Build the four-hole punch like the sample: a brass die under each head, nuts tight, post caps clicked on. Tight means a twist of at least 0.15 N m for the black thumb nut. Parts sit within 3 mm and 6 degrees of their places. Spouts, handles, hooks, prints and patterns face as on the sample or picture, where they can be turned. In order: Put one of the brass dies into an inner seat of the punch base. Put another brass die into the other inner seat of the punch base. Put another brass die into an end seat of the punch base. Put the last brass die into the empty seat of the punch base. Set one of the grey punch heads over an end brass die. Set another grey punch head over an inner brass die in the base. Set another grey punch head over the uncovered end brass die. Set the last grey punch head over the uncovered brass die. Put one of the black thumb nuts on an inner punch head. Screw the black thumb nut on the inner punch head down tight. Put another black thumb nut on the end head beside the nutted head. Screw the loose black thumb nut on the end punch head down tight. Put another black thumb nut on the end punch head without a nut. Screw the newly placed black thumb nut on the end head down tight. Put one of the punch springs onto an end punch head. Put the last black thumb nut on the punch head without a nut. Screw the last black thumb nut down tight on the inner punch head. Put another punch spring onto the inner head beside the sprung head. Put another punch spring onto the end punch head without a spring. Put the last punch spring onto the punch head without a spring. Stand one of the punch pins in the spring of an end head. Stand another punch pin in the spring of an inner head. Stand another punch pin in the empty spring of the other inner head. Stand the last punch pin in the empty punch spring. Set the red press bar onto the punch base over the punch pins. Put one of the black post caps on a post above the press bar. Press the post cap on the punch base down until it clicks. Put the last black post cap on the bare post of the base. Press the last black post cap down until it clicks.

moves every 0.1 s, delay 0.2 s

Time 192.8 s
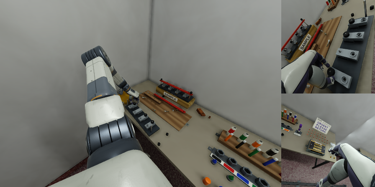C536 R614543140500600500592500539096t515488623i521606624m504606625r487607622l472604602e554558096 L488639404500600500400500506018t515476624i515431625m506456574r490460566l479460559e452531355 E567536

L499499504
L496499512
L492499506
L489500486
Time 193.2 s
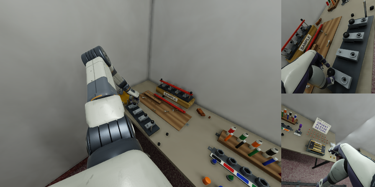C536 R614543140500600500592500539096t515488623i521606624m504606625r487607622l472604602e554559097 L487638405500600500400500506018t515476624i515430626m506456574r490460566l479460559e452532356 E567536

L495499480
L506500493
L511500506i501505499
L508502507
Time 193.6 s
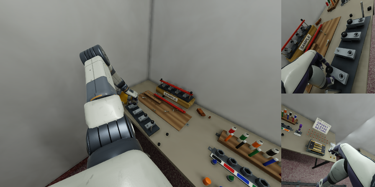C536 R615543140500600500592500539096t515488623i521606624m504606625r487607622l472604602e555559097 L485638402500600500400500506019t515476624i515428626m506456574r490460566l479460559e451529355 E567536

Li500501500
Li499499500
hold
hold
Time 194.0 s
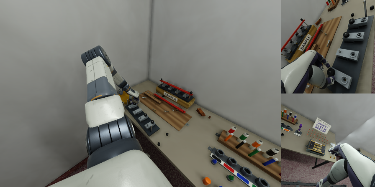C536 R614543140500600500592500539096t515488623i521606624m504606625r487607622l472604602e554558096 L488638404500600500400500506017t515476624i515431625m506456574r490460566l479460559e452531355 E567536

hold
Lt500495500i500505500
hold
Lt500495500i500505500
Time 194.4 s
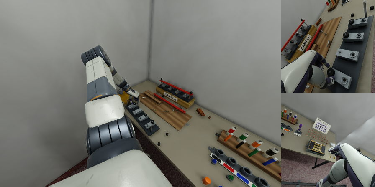C536 R614543140500600500592500539096t515488623i521606624m504606625r487607622l472604602e554559097 L488638404500600500400500506018t515476624i515430625m506456574r490460566l479460559e452531356 E567536

Lt500501500i500505500
Li500505500
Lt500499500i500501500
Lt501485496i502512496m500500499r500500499l500500499
